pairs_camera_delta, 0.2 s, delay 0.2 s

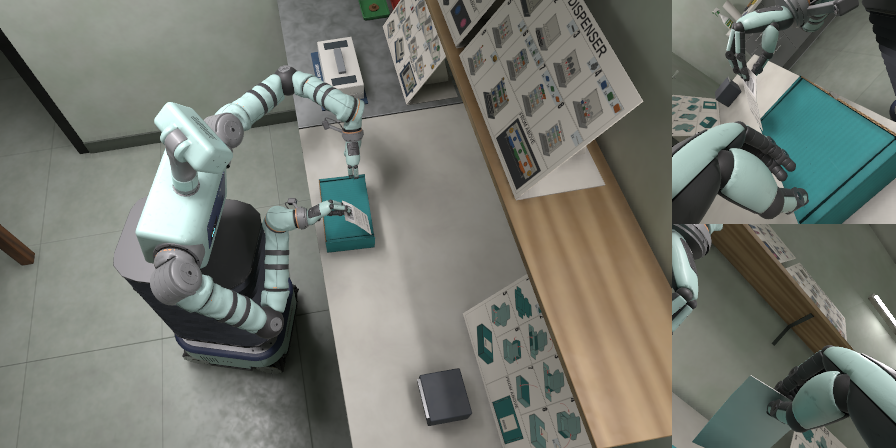R 30 -35 1574, 87 14 48, 49 -43 -76, 0, tips 13 36 103, 18 44 105, 3 48 104. L 49 -167 1696, 3 44 90, -14 -89 44, 19, tips 13 -24 105, 17 -56 106, 3 -55 105. Base. Camera 1526, -4 -49 -87

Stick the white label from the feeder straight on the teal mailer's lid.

R: position x=-22 y=-47 z=+38 rotation rx=+8.5 ry=+6.0 rz=-0.9 grip=+1 thumb thumb_x=+2 thumb_y=+7 thumb_z=-2 index index_x=-1 index_y=-7 index_z=-3 middle middle_x=+0 middle_y=-2 middle_z=-1 | L: position x=+0 y=+0 z=+0 grip=+1 thumb thumb_x=+0 thumb_y=+0 thumb_z=+0 index index_x=+0 index_y=+0 index_z=+0 middle middle_x=+0 middle_y=+0 middle_z=-1 | base forward=+0 left=+0 turn_left=+0.0
